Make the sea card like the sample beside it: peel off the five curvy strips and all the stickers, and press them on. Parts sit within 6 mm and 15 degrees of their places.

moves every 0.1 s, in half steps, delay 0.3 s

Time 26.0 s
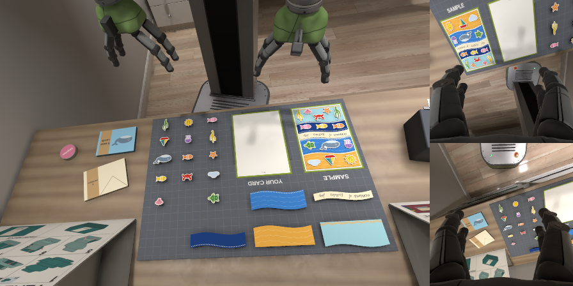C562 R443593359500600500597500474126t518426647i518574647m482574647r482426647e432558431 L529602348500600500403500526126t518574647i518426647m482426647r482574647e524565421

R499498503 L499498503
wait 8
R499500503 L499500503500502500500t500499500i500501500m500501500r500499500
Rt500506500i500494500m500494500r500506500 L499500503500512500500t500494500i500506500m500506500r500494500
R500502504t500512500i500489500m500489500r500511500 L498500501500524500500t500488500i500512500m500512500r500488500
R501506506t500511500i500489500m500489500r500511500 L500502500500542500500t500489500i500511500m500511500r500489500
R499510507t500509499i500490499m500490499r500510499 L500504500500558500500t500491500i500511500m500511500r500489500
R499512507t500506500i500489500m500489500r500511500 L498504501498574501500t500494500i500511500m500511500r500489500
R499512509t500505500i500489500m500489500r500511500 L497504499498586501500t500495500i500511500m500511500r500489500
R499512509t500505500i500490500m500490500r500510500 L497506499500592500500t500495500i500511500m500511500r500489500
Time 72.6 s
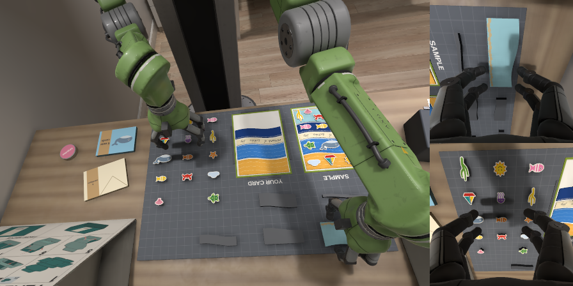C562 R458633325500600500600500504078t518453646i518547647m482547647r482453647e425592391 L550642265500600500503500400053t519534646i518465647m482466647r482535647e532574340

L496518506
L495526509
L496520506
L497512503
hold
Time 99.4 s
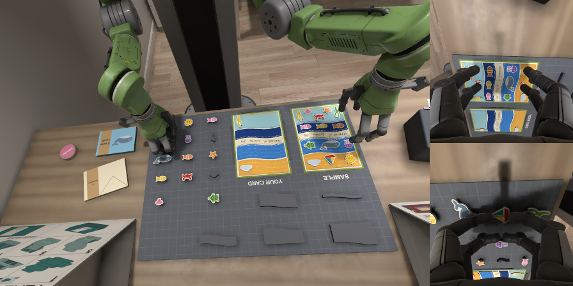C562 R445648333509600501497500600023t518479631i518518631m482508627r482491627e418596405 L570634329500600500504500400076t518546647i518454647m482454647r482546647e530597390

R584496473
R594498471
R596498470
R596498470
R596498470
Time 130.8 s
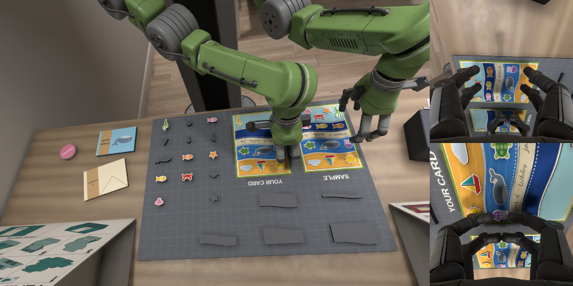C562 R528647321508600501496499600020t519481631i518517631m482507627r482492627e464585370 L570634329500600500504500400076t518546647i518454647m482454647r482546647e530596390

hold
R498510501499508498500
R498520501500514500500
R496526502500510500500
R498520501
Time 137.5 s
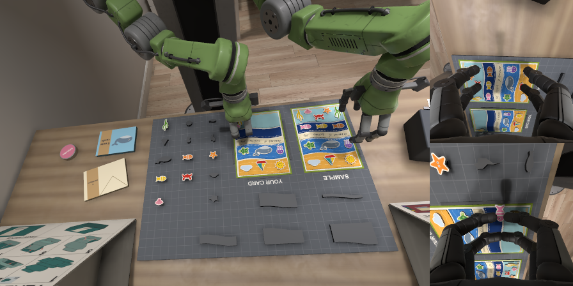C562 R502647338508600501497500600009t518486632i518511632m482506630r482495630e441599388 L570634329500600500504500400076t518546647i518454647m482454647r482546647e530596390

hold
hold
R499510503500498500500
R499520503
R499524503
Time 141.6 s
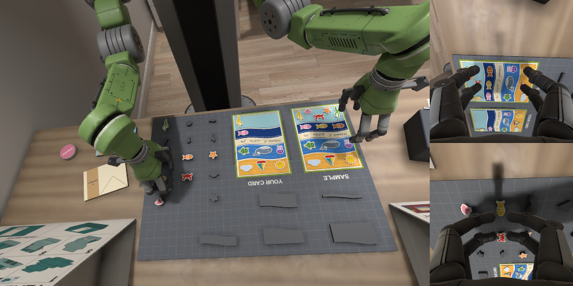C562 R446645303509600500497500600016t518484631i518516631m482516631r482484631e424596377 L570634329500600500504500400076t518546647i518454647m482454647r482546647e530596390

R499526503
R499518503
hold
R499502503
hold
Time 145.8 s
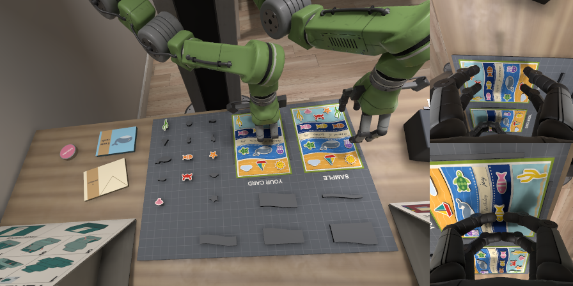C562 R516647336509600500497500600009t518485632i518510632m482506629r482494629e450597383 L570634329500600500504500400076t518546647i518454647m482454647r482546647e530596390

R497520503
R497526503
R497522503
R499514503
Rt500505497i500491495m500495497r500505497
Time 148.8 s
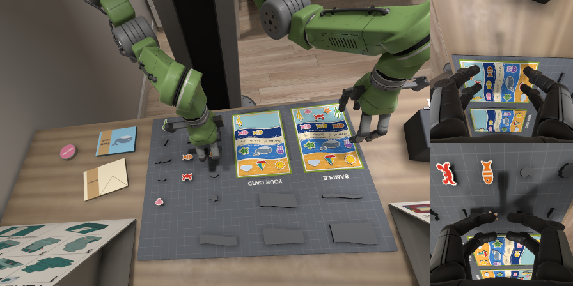C562 R474644322509600500497500600017t518484631i518517630m482516631r482484630e430599387 L570634329500600500504500400076t518546647i518454647m482454647r482546647e530597390

R476500495
hold
hold
R500512500
R500524500
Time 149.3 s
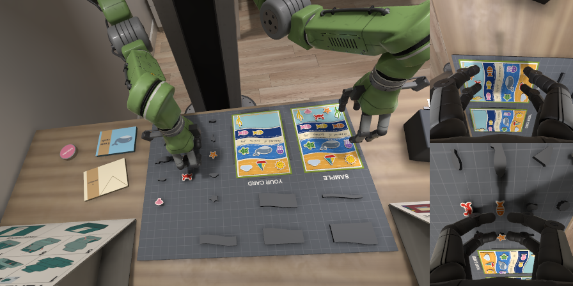C562 R464645319509600500497500600017t518484631i518517630m482516631r482484630e427599387 L570634329500600500504500400076t518546647i518454647m482454647r482546647e530597390

R499526503
R499518503
R499510503
hold
hold
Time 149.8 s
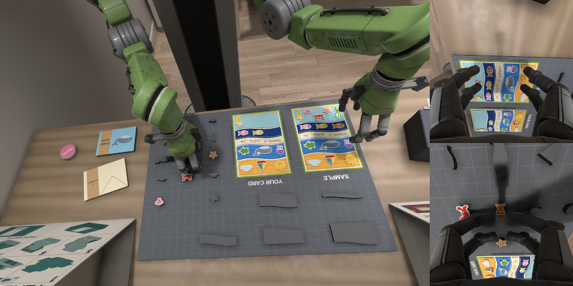C562 R464650319509600500497500600017t518484631i518517630m482516631r482484630e427601388 L570634329500600500504500400076t518546647i518454647m482454647r482546647e530597390

R498498501t500502500i500497500m500497500r500503500
Rt500505500i500495500m500495500r500505500
Rm500495500
Rt500499500i500495500m500495500r500505500
Ri500495500m500495500r500505500
Ri500500499m500495500r500505500
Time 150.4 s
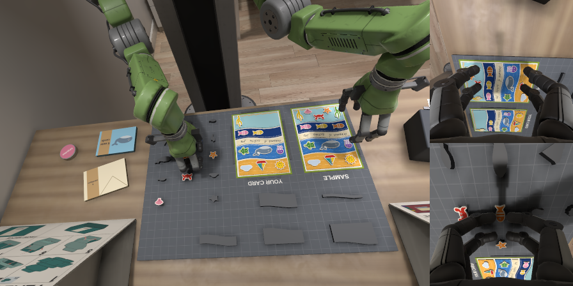C562 R464650318509600500497500600010t518487631i518513631m482512631r482488630e427601388 L570634329500600500504500400076t518546647i518454647m482454647r482546647e530597390

Ri500501500m500495500r500505500
Rt500502499i500498499m500499499r500501499
Rt500505498i500493498m500496497r500504497
Rt500507497i500490496m500493495r500507495
Ri500489495
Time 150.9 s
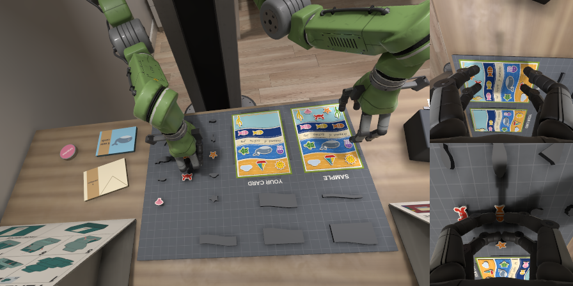C562 R464650319509600500497500600011t518485631i518512630m482507631r482493631e426601388 L570634329500600500504500400076t518546647i518454647m482454647r482546647e530597390

Rm500493496
hold
R498494501
R501488502
R510480504
R524478510
R545482514
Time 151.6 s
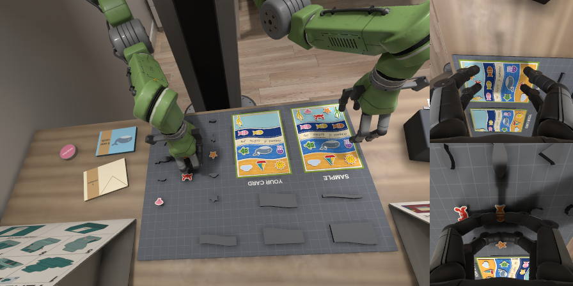C562 R464649319509600500497500600009t518486631i518511631m482506629r482494629e427601387 L570634329500600500504500400076t518546647i518454647m482454647r482546647e530597390

R562488519
R579494523
R592498526
R599498528
R599498530
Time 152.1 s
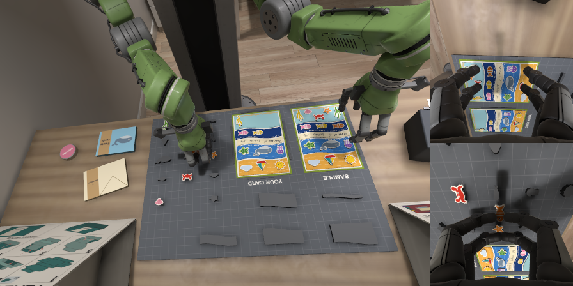C562 R475645322508600500497500600009t518486631i518511631m482506629r482494629e431599386 L570634329500600500504500400076t518546647i518454647m482454647r482546647e530597390

R597498528
R597498528
R597500528
R596502527
R584504525
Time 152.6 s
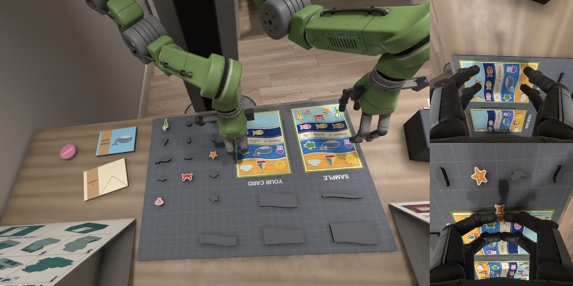C562 R501645328508600500497500600009t518486631i518511631m482506629r482494629e444597382 L570634329500600500504500400076t518546647i518454647m482454647r482546647e530597390

R572504522
R552504515
R533504510
R516502506
hold
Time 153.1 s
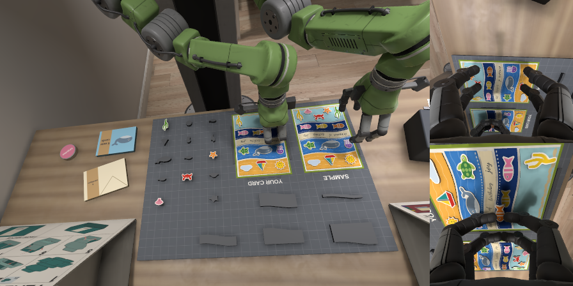C562 R524646335508600500497500600009t518486631i518511631m482506629r482494629e457593380 L570634329500600500504500400076t518546647i518454647m482454647r482546647e530597390

hold
hold
hold
R496510502
R495520504
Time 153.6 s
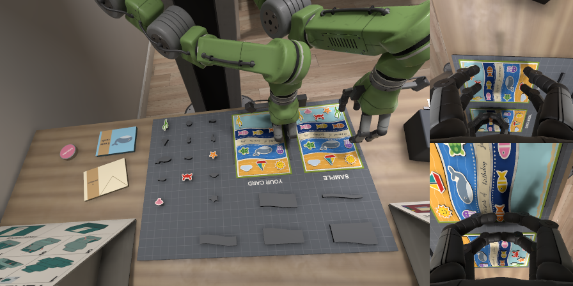C562 R527647335509600500497500600009t518486631i518511631m482506629r482494629e459593379 L570634329500600500504500400076t518546647i518454647m482454647r482546647e530597390

R495526504
R498522501
R498512501
Rt500505497i500492496m500495497r500505497
Rt500502499i500497499m500498499r500502499
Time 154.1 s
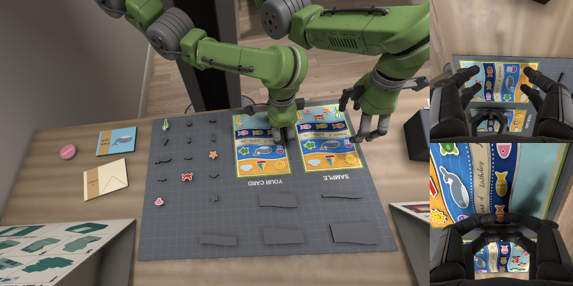C562 R527651336509600500497500600009t518486631i518512631m482506629r482494629e458594380 L570634329500600500504500400076t518546647i518454647m482454647r482546647e530597390

R498504501t500499500i500500501m500501500r500499500
R498504501502498499500t500498501i500501501
Rt500497501i500502501m500502500r500498500
R496502502t500497501i500503501m500502500r500498500
Rt500494501i500505501m500506500r500494500
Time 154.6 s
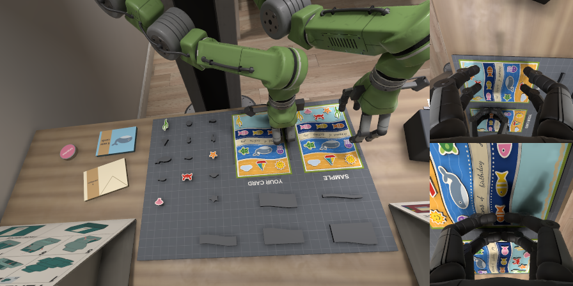C562 R527651335509600500496500600010t519485630i518512630m482507630r482493630e458594380 L570634329500600500504500400076t518546647i518454647m482454647r482546647e530597390

Ri500506501m500508501r500493501
Rr500494501
Ri500505501
R497494503r500498500
R496486502t500497501i500505501m500503500r500497500
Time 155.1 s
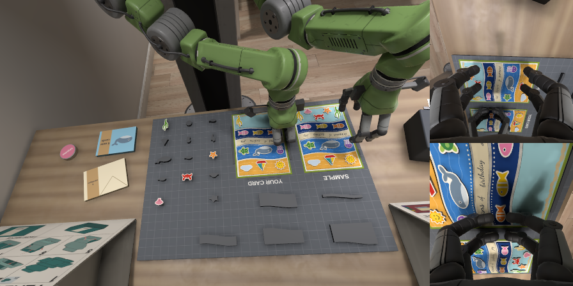C562 R527651335509600500496500600019t518481630i518516630m482514631r482486630e458594380 L570634329500600500504500400076t518546647i518454647m482454647r482546647e530597390

R487472495t500499500i500502500r500497500
R472464486t500502500i500499500
R452470475
R438482466
R420492454t500501500
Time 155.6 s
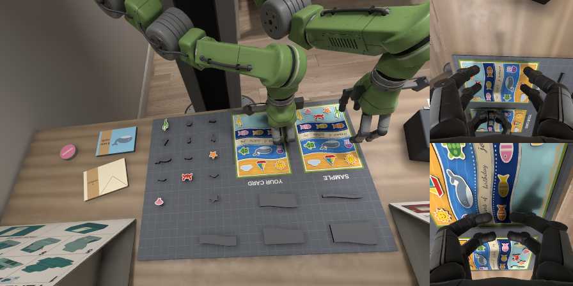C562 R524647334509600500496500600025t519479631i518520631m482518631r482482631e457593379 L570634329500600500504500400076t518546647i518454647m482454647r482546647e530597390

R408496448
R402498444
R402500444
R402500444
R402498444
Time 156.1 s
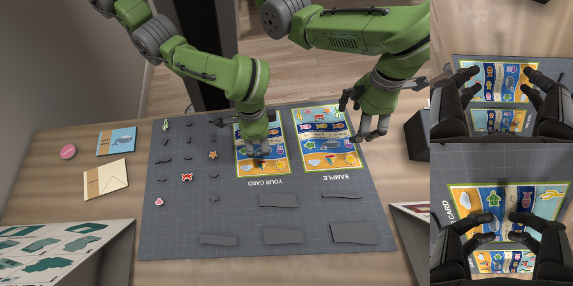C562 R503644322509600501496500600021t519481631i518519631m482518631r482482631e446595377 L570634329500600500504500400076t518546647i518454647m482454647r482546647e530597390

R402500444
R402500444
R403500446
R403498446
R402498444
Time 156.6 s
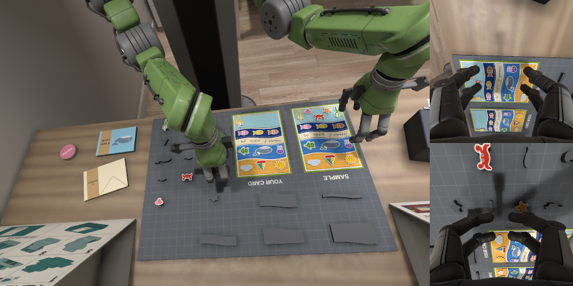C562 R478645306509600501496499600021t519481631i518519631m482518631r482482631e436596373 L570634329500600500504500400076t518546647i518454647m482454647r482546647e530597390

R405498445498502501500
R414500452
R426500460
R446500471
R464498481
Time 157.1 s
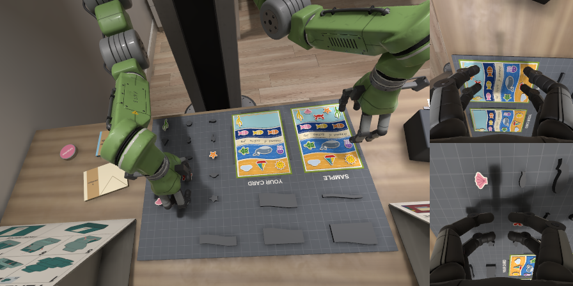C562 R454645292510600501497500600021t519481631i518519631m482518631r482482631e428593365 L570634329500600500504500400076t518546647i518454647m482454647r482546647e530597390

R481498491
hold
hold
hold
R501512502
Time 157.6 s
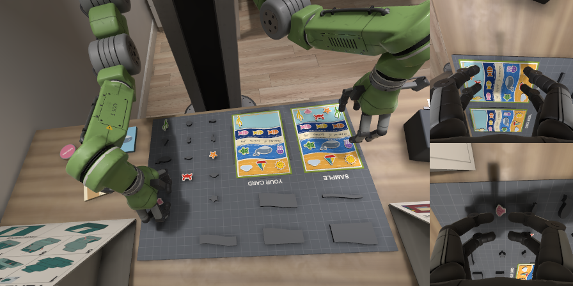C562 R445645287509600500497500600021t519481631i518519631m482518631r482482631e425592362 L570634329500600500504500400076t518546647i518454647m482454647r482546647e530597390

R502524504
R501524502
R499516503
R498508501
R499504503
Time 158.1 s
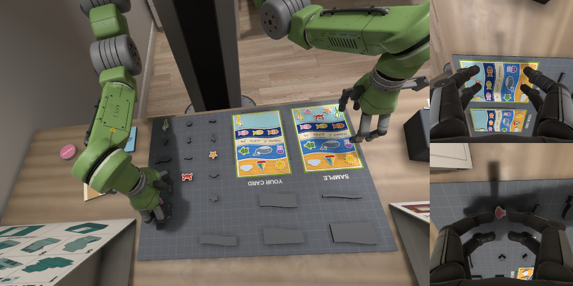C562 R446649287509600500497500600021t519481631i518519631m482518631r482482631e425593362 L570634329500600500504500400076t518546647i518454647m482454647r482546647e530597390

hold
Rt500503500i500497500m500497500r500503500
Rt500505500i500495500m500495500r500505500
Ri500495500m500495500r500505500
Rt500499500i500494500m500495500r500505500
Ri500497500m500495500r500505500
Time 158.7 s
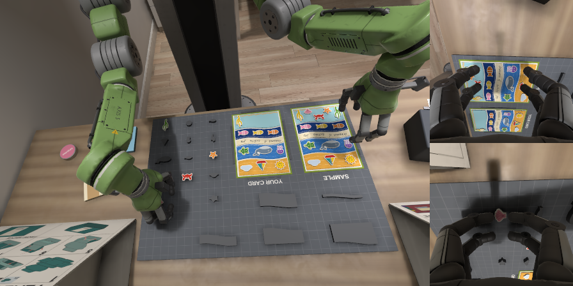C562 R446650287509600500497500600016t519484631i518516631m482516631r482484631e425593362 L570634329500600500504500400076t518546647i518454647m482454647r482546647e530597390

Ri500500499m500495500r500505500
Rm500495500r500505500
Rm500495500r500505500
Rt500502499i500499499m500499499r500501499
Rt500505498i500495498m500497497r500503497
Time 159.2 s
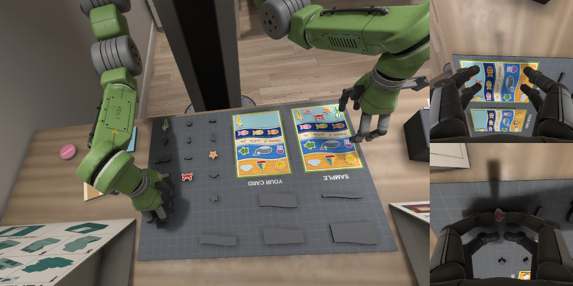C562 R446650287509600500497500600014t519483631i518513631m482509631r482491631e425593362 L570634329500600500504500400076t518546647i518454647m482454647r482546647e530597390

Rt500505498i500493498m500496497r500504497
hold
R499498503t500505498i500492497m500495498r500505498
R499494503t500506497i500491495m500494497r500505497
R499488503i500490495r500506497
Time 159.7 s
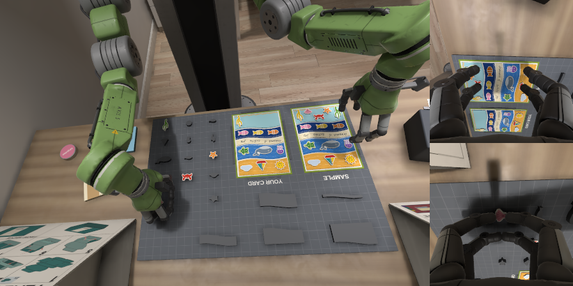C562 R446650287509600500497500600013t519485631i518514631m482506629r482494629e425593362 L570634329500600500504500400076t518546647i518454647m482454647r482546647e530597390

R507480510m500493496
R518476521
R533480538
R547488550
R560494564
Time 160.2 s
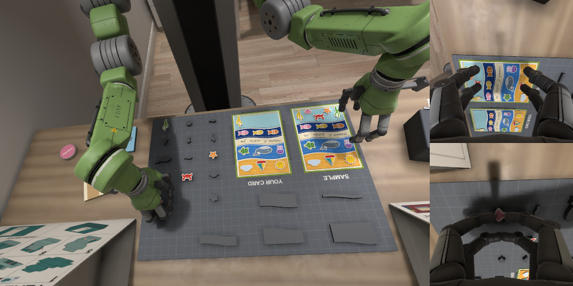C562 R447647288509600500497500600013t519485631i518513631m482506629r482494629e426593364 L570634329500600500504500400076t518546647i518454647m482454647r482546647e530597390

R567498571
R571500576
R573500575
R573500575
R573498575
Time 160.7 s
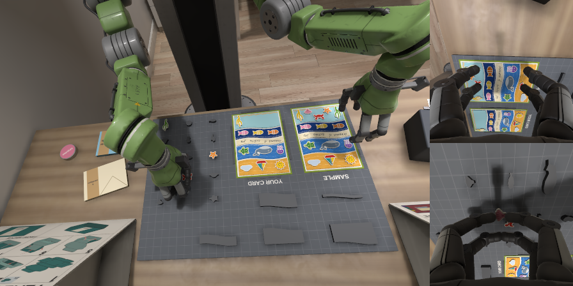C562 R461645303509600500497501600013t519485631i518513631m482506629r482494629e430597376 L570634329500600500504500400076t518546647i518454647m482454647r482546647e530597390

R571498576
R571500576
R571500576
R571500576
R571500576
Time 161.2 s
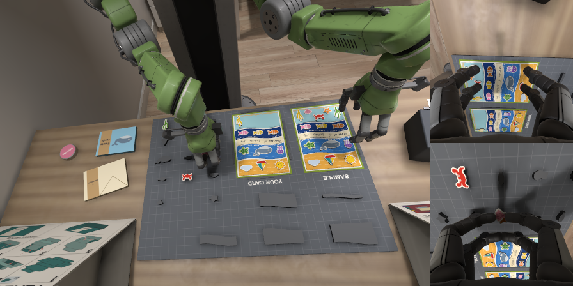C562 R481645322509600500497501600013t519485631i518513631m482506629r482494629e433600386 L570634329500600500504500400076t518546647i518454647m482454647r482546647e530597390

R571502574
R563506567
R554506555
R538506543
R525504528
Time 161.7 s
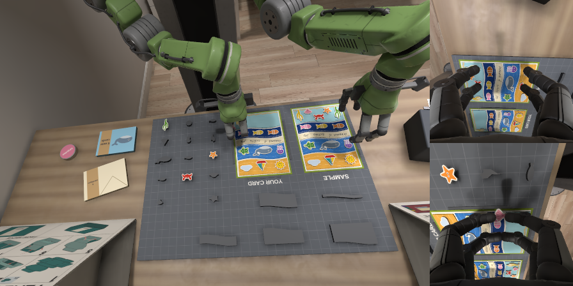C562 R500646342508600500497501600013t519485631i518513631m482506629r482494629e438602391 L570634329500600500504500400076t518546647i518454647m482454647r482546647e530597390

R511502515
R502500506
hold
hold
R496508502500498500500
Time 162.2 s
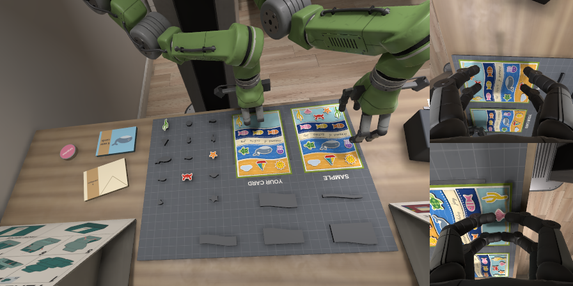C562 R508647350509600500497500600013t519485631i518513631m482506629r482494629e440602392 L570634329500600500504500400076t518546647i518454647m482454647r482546647e530597390

R496520502
R496526502500498500500
R496522502
R499512503
Rt500505498i500492496m500495497r500505497
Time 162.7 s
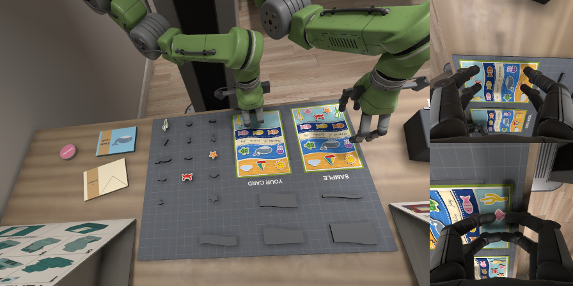C562 R508651350509600500496500600013t519485631i518513631m482506629r482494629e440603393 L570634329500600500504500400076t518546647i518454647m482454647r482546647e530597390

Rt500502499i500497499m500498499r500502499
R498504501t500500501i500500501m500501500r500499500
Rt500499501i500501501
Rt500497501i500502501m500502500r500498500
R497502503t500496500i500503501m500502500r500498500
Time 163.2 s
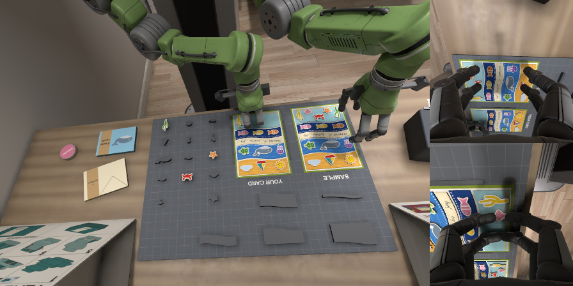C562 R508651350509600500495500600013t519485630i518514630m482506630r482493630e440603393 L570634329500600500504500400076t518546647i518454647m482454647r482546647e530597390

Rt500493500i500506500m500507500r500493500
Rt500494501i500507501m500509501r500491501
Rt500496501i500507501m500508501
Ri500505501r500495501
R498496501t500499501i500499500
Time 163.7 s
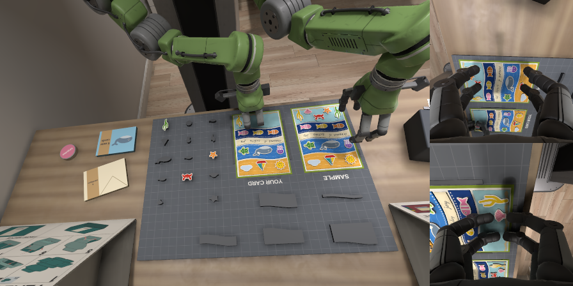C562 R508651350509600500495500600022t519479630i518518630m482513630r482487630e440604393 L570634329500600500504500400076t518546647i518454647m482454647r482546647e530597390

R498488501t500499501m500502500r500498500
R491478495500506500500t500495501i500502500m500506500r500494500
R484466487500514500500t500498500m500506500
R469466472499526498500
R456476458499540498500t500501500
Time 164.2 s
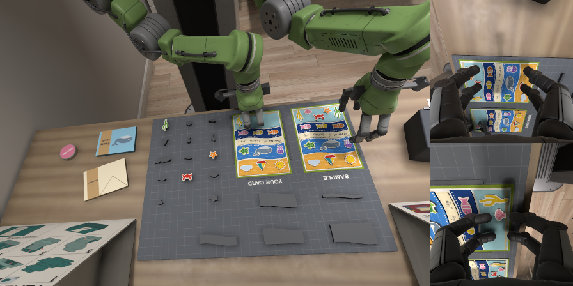C562 R507649349508600500497500600027t519477631i518520631m482519631r482481631e440603392 L570634329500600500504500400076t518546647i518454647m482454647r482546647e530597390

R441488443500554500500t500501500
R430496432500564500500
R422500424497570499500
R421500423497572499500
R421498423498572501500
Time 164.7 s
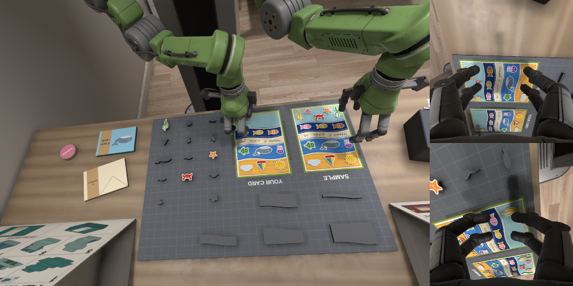C562 R495644337509600497536500593031t519476631i518523631m482523631r482477631e436603390 L570634329500600500504500400076t518546647i518454647m482454647r482546647e530597390

R421498423498572501500
R424498424497572499500
R422500424497572499500
R429500430498568501500
R437498438498558501500
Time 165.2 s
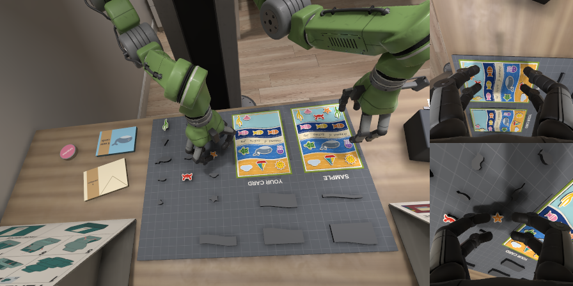C562 R475644316506599491585500552031t519476631i518523631m482523631r482477631e432604385 L570634329500600500504500400076t518546647i518454647m482454647r482546647e530597390

R452498453498544501500
R465500469498532501500
R480498483498518501500
R491498493
hold
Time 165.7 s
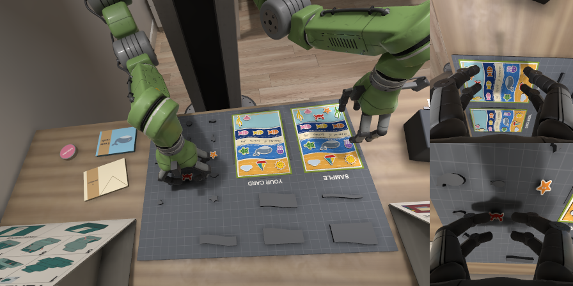C562 R460645301501599489600500507031t519476631i518523631m482523631r482477631e430603377 L570634329500600500504500400076t518546647i518454647m482454647r482546647e530597390

hold
R499500503
R499512503
R501524502
R501524502
R498518501499502498500
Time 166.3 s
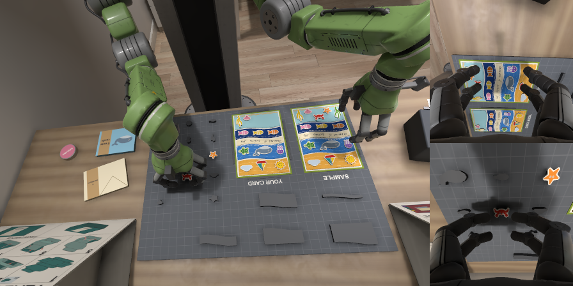C562 R459645300500599488600500504031t519476631i518523631m482523631r482477631e430603376 L570634329500600500504500400076t518546647i518454647m482454647r482546647e530597390

R498508501
hold
hold
Rt500503500i500497500m500497500r500503500
Rt500506500i500494500m500495500r500505500
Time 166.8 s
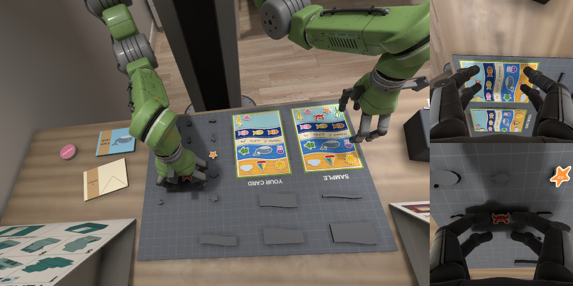C562 R459650300501599488600500503031t519476631i518523631m482523631r482477631e430604377 L570634329500600500504500400076t518546647i518454647m482454647r482546647e530597390

Rm500495500r500505500
Ri500494500m500495500r500505500
Rt500498499i500499499m500497500r500502500
Rt500501498i500496497m500497498r500503498
Rt500502497i500494496m500496497r500504497
R498494501i500494497
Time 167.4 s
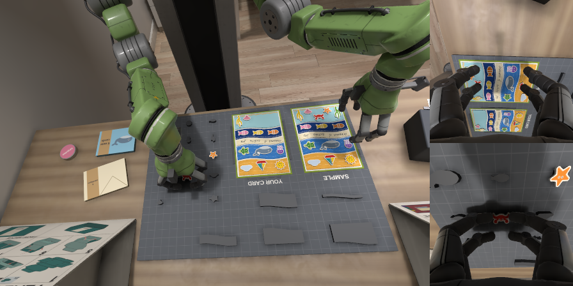C562 R459649300501599488600500503023t519480632i518519632m482518631r482482631e430604377 L570634329500600500504500400076t518546647i518454647m482454647r482546647e530597390

R499486503t500505498i500492497m500495498r500505498
R508480509t500506498i500491497m500496499r500504499
R519478520t500507498i500490497m500496499r500504499
R536480533t500508497i500489496m500496499r500504499
R549488544
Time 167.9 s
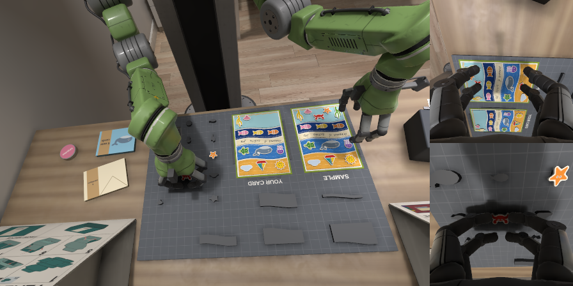C562 R460648300501599488600500503023t519479630i518518630m482512628r482488628e430604377 L570634329500600500504500400076t518546647i518454647m482454647r482546647e530597390

R564494553
R574498562
R580500566
R580498566500500500500
R580498566
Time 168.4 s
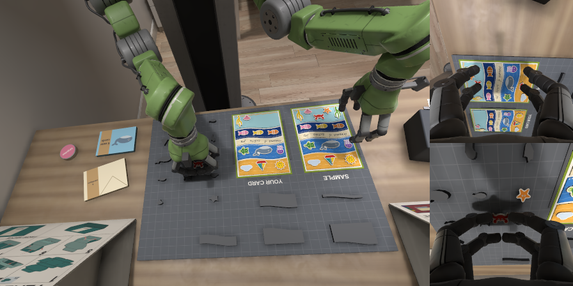C562 R472645310501599488600500503023t519479631i518518632m482508627r482492627e434605382 L570634329500600500504500400076t518546647i518454647m482454647r482546647e530597390

R578498567
R578502567m500501501r500499501
R577504563t500507496
R568506558i500490495
R558504549m500501500
